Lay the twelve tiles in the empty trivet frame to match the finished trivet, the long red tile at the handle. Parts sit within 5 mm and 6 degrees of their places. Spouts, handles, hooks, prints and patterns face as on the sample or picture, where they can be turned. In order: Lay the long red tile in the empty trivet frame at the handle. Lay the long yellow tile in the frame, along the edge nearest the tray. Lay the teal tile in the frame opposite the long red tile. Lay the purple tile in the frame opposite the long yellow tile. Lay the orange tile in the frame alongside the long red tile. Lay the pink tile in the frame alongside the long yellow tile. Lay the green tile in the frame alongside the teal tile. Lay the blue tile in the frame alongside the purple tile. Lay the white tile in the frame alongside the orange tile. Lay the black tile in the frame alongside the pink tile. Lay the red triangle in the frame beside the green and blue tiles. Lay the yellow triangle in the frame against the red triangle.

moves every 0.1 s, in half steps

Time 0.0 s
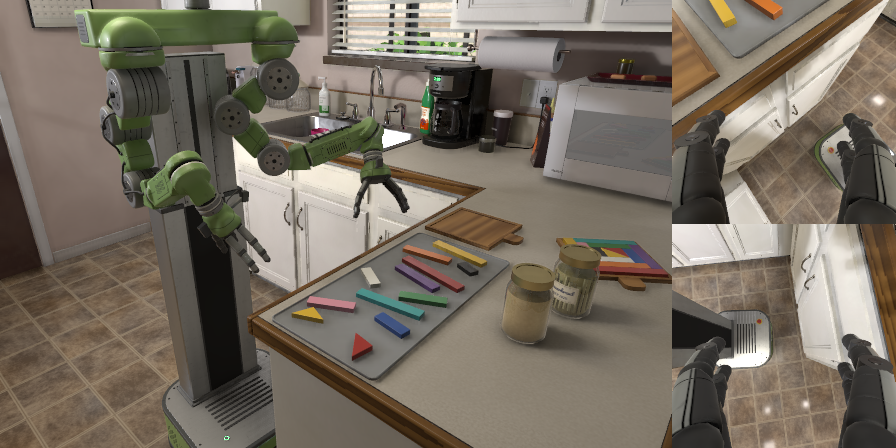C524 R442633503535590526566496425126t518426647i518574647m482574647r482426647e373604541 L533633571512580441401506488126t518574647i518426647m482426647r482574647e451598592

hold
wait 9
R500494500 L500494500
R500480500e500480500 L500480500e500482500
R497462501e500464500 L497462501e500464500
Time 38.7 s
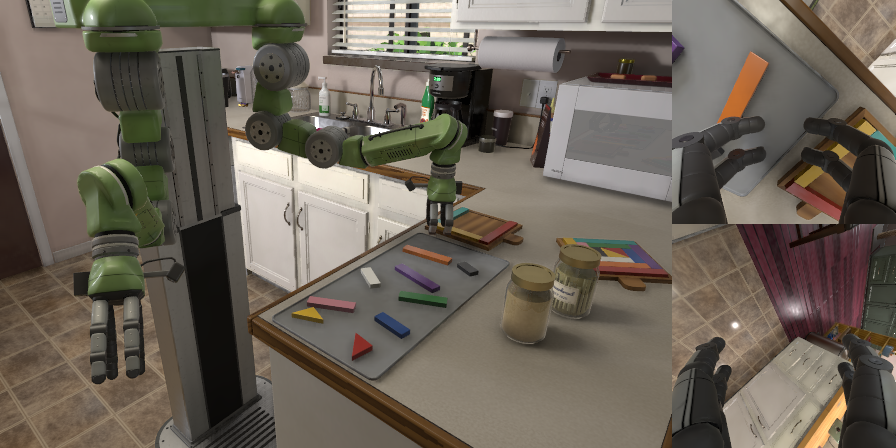C524 R428608371515579440533439428126t518426647i518574647m482574647r482426647e403600472 L564628520500600501514499599038t518527631i518473631m482473631r482527631e494579548

L467500435498538499500
L467500435498540499500
L467498435499540502500
L468500433499538502500
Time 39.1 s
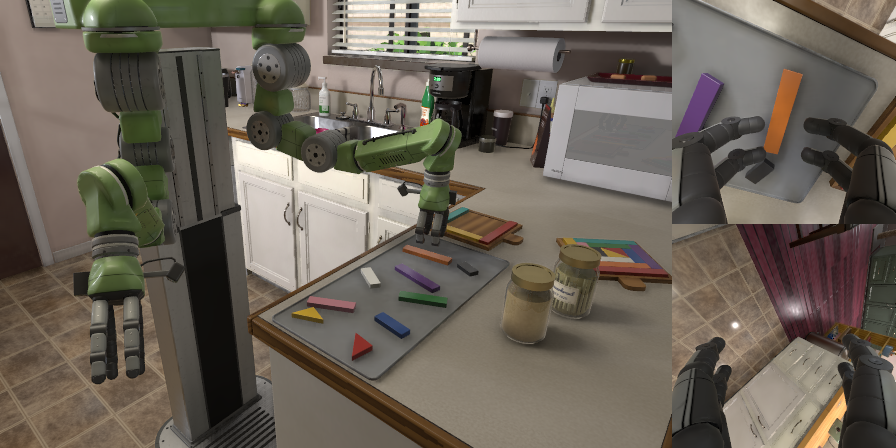C524 R428608371515579440533439428126t518426647i518574647m482574647r482426647e403600472 L557628506500600501542500591038t518527631i518473631m482473631r482527631e492581544

L467502435500538500500
L469504436500540500500
L469504436497540501500
L467504435497538501500
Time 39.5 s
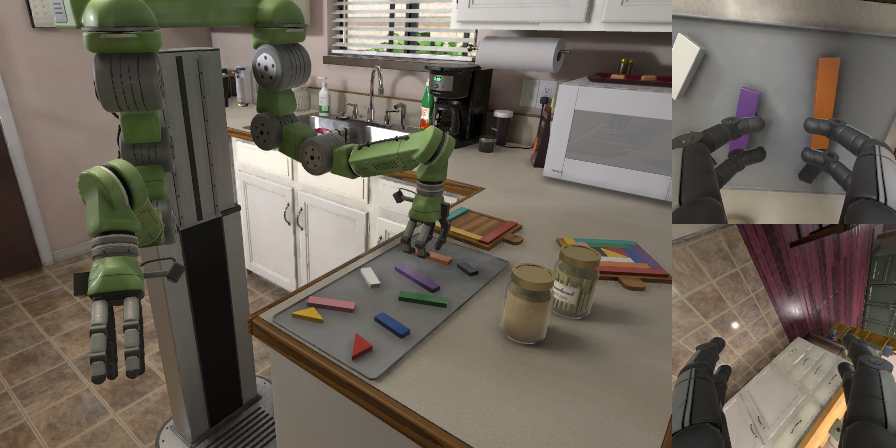C524 R428608371515579440533439428126t518426647i518574647m482574647r482426647e403600472 L551629492500600500566500575038t518527631i518473631m482473631r482527631e491581539

L468506438499538502500
L473506445500532500500
L480508457498526499500
L485508472498518499500
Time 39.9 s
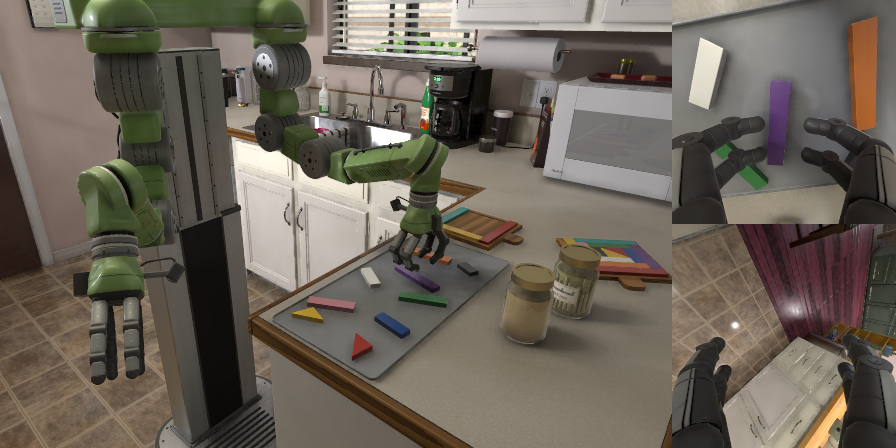C524 R428608371515579440533439428126t518426647i518574647m482574647r482426647e403600472 L546631481500600501581499559038t518527631i518473631m482473631r482527631e491582534

L492506483497512501500
L494504494
L497502501
L499500502500500500500
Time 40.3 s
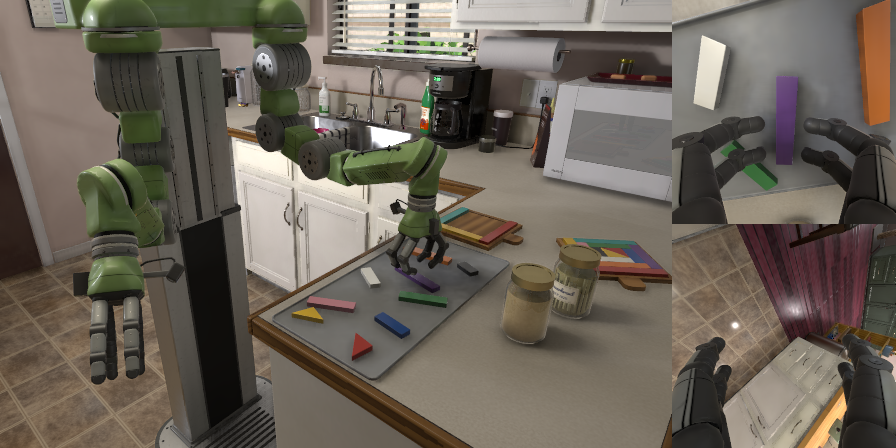C524 R428608371515579440533439428126t518426647i518574647m482574647r482426647e403600472 L545631479500600500583500556038t518527631i518473631m482473631r482527631e491582533

hold
hold
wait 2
L500498504
L501500506
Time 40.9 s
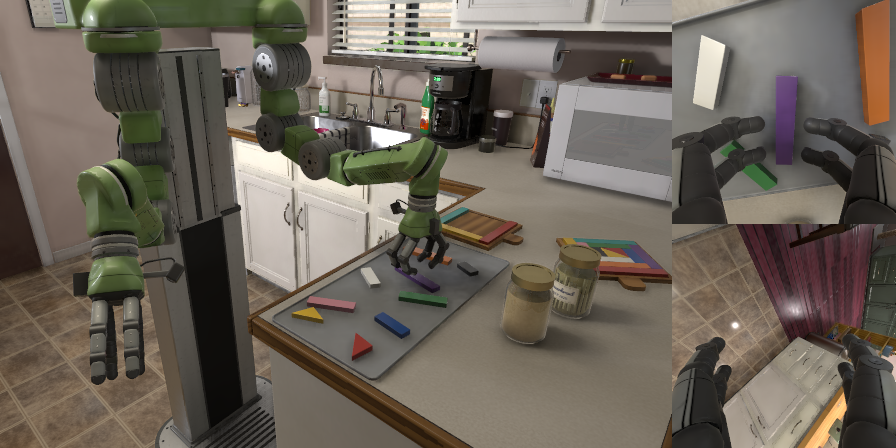C524 R428608371515579440533439428126t518426647i518574647m482574647r482426647e403600472 L545631479500600500583500556038t518527631i518473631m482473631r482527631e491582533

hold
hold
L498498503
hold
L499506502t500494500i500505500m500505500r500494500
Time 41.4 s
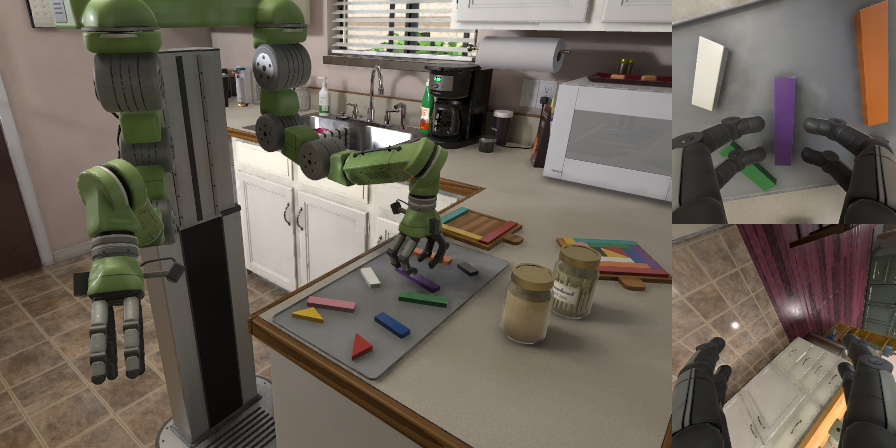C524 R428608371515579440533439428126t518426647i518574647m482574647r482426647e403600472 L545632480500600500583500556038t518527631i518473631m482473631r482527631e491582533

L499520502
L499528502i500505500m500505500
L500526500t500498500i500505500m500505500r500494500
L499518502i500505500m500505500r500494500
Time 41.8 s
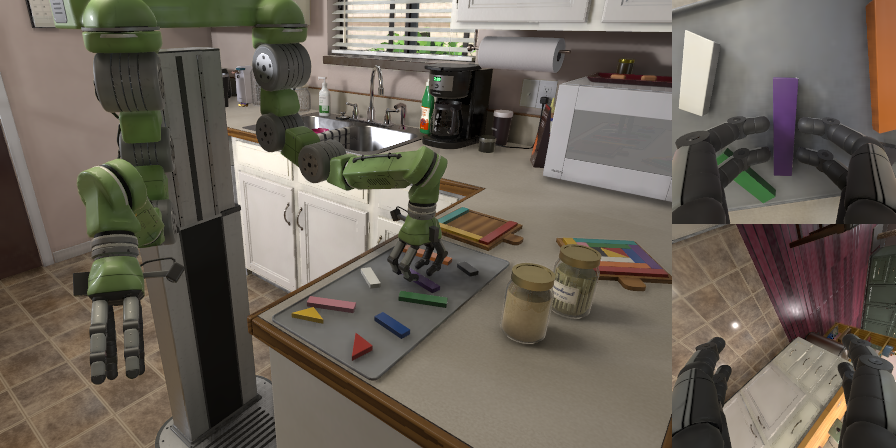C524 R428608371515579440533439428126t518426647i518574647m482574647r482426647e403600472 L545637479500600500583500556026t518521631i518479631m482479631r482521631e491584533

Lt500498500i500505500m500505500r500494500
Lt500497500i500505500m500505500r500494500
Lt500496500i500505500m500501500r500500499
Lt500496500i500500499m500500499
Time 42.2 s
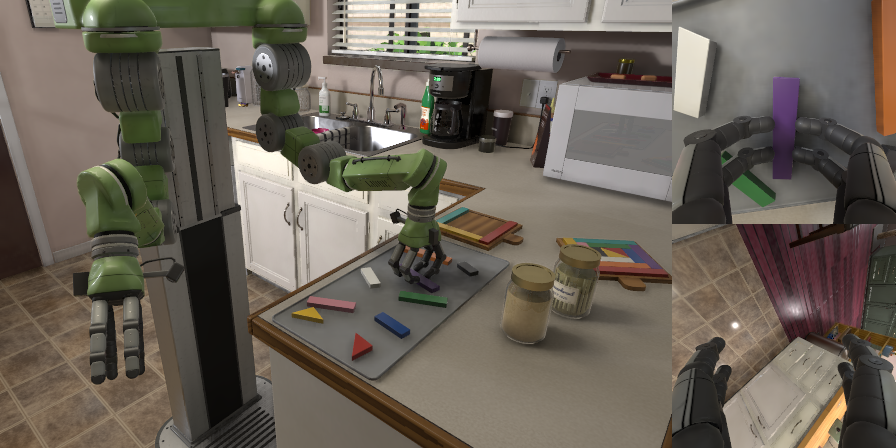C524 R428608371515579440533439428126t518426647i518574647m482574647r482426647e403600472 L545637479500600500583500556019t518518631i518483631m482482631r482517632e491585533

Lt500501499i500502499m500502499r500497498
Lt500498498i500506497m500506498r500493498
Lt500497497i500509496m500509496r500491496
Lt500496498i500509496m500509496r500490496
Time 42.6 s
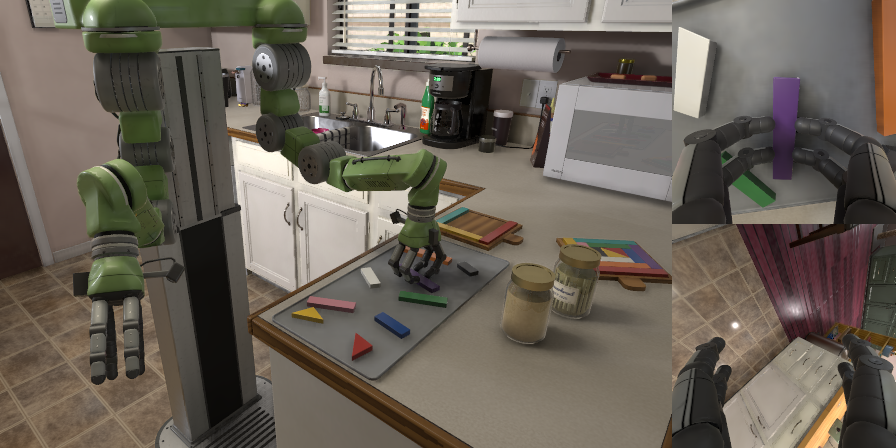C524 R428608371515579440533439428126t518426647i518574647m482574647r482426647e403600472 L545637479500600500583500556019t518518630i518483631m482483631r482517631e491585533

L499496502t500495497i500510495m500510495r500489495
L499488502i500511495m500511495r500488495
L505476508t500494496i500512494m500511494r500487493
L513466520500498500500m500512494
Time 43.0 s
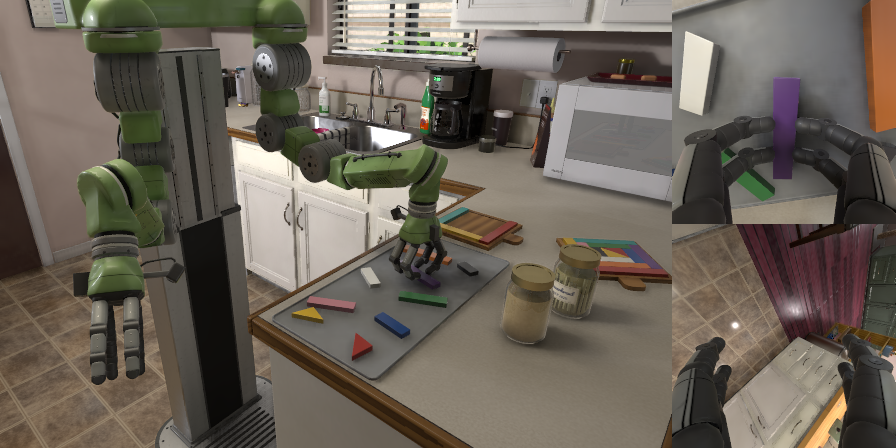C524 R428608371515579440533439428126t518426647i518574647m482574647r482426647e403600472 L546634480500600500583500556019t518518630i518483631m482483631r482517631e491584533

L530462542500496500500
L550466568500496500500
Re501498498 L562474586500494500500e524498522
L566482590500494500500
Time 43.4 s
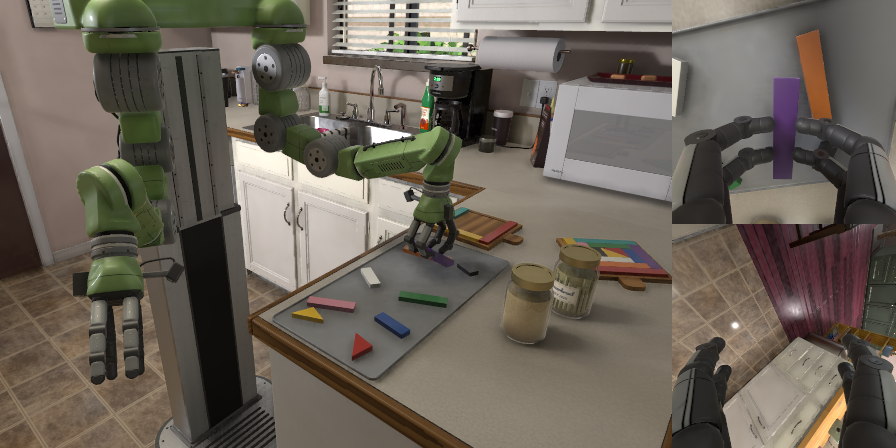C524 R428608371515579440533439428126t518426647i518574647m482574647r482426647e403600472 L556628494500600500580500559019t518518630i518483631m482483631r482517631e494582537

L566488590500494500500
L566490590501494498500
L566492590503494499500
L565494592503494499500
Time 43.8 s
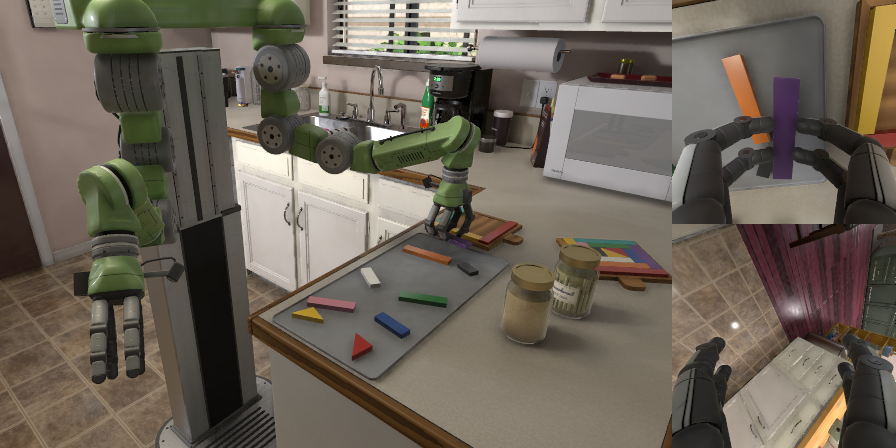C524 R428608371515579440533439428126t518426647i518574647m482574647r482426647e403599472 L571627513499600500578501563019t518518630i518483631m482483631r482517631e501581542

L566496590501492498500
L566498590501492498500
L566498590501494498500
L565498589501494498500
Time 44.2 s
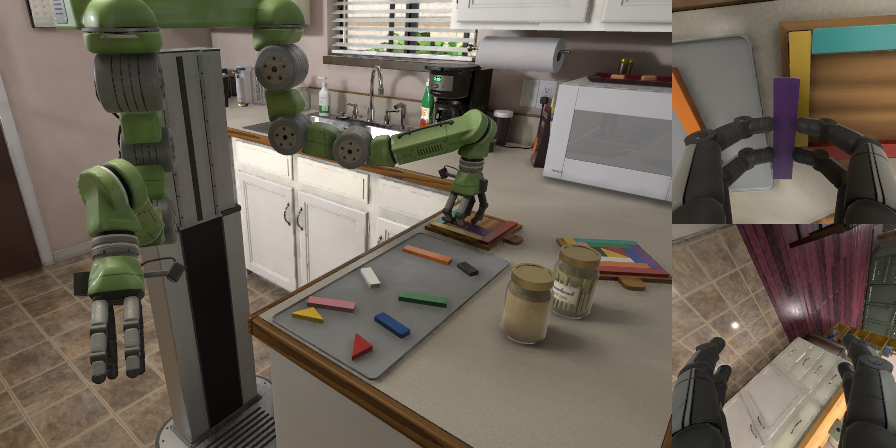C524 R428608371515579440533439428126t518426647i518574647m482574647r482426647e403599472 L585627532499600500575501567019t518518630i518483631m482483631r482517631e510579548

L565500589501494498500
L565502589501494498500
L566504588499494497500
L566506588499494497500
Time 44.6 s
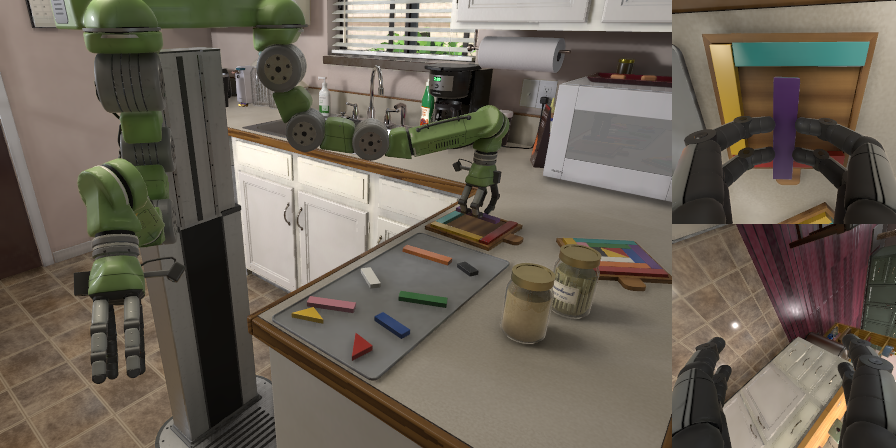C524 R428608371515579440533439428126t518426647i518574647m482574647r482426647e403599472 L599628550499600499572501570019t518518630i518483631m482483631r482517631e522575554

L560508582501494498500
L550510568501494498500
L534510547
L521510527
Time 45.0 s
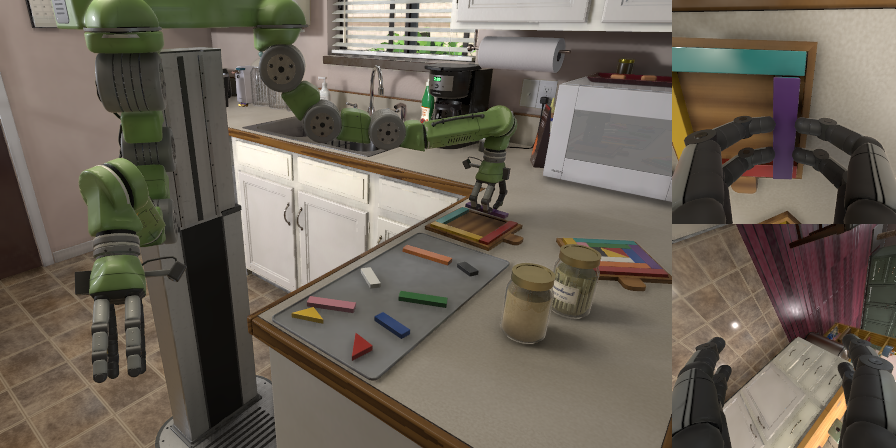C524 R428608372515579440533439428126t518426647i518574647m482574647r482426647e403599472 L609630564499600499569501572019t518518630i518483631m482483631r482517631e532570561

L509506512502498497500
L501502503
hold
hold
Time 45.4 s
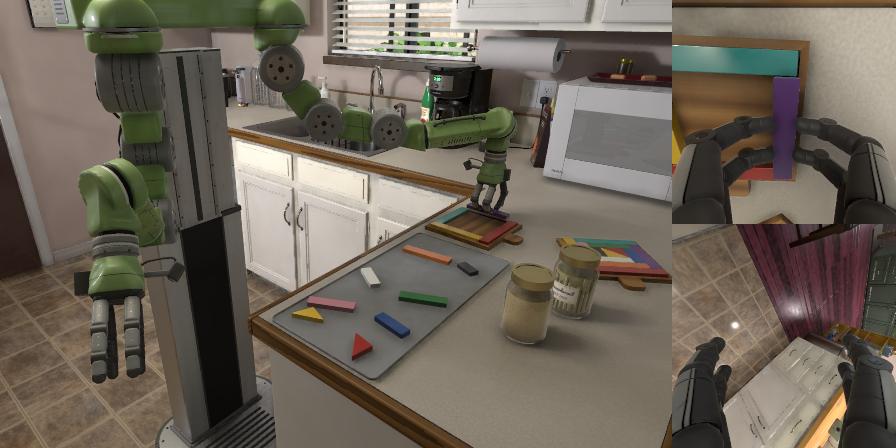C524 R428608371515579440533439428126t518426647i518574647m482574647r482426647e403599472 L610631565500600500569500573019t518518630i518483631m482483631r482517631e533570562

hold
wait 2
L497496498
L495496497
hold
